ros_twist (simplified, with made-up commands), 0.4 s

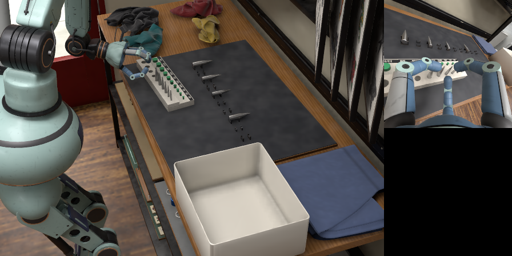R 359 193 126, 85 -43 -29, -46 -88 -6, 27, tips 0 -22 133, 18 11 133, -19 11 133. Base. Camera -42 -1422 1151, 25 74 -62, 94 -34 -3

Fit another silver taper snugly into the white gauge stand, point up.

twist: {linear: {x: 0.015, y: -0.038, z: 0.015}, angular: {x: 0.19, y: 0.67, z: 0.22}}
gripper: {position: 0.027}
thumb: {thumb_x: 0.000, thumb_y: 0.000, thumb_z: 0.000}
index: {index_x: 0.000, index_y: 0.000, index_z: 0.000}
middle: {middle_x: 0.000, middle_y: 0.000, middle_z: 0.000}
cmd_vel: {linear: {x: 0.000, y: 0.000}, angular: {z: 0.000}}
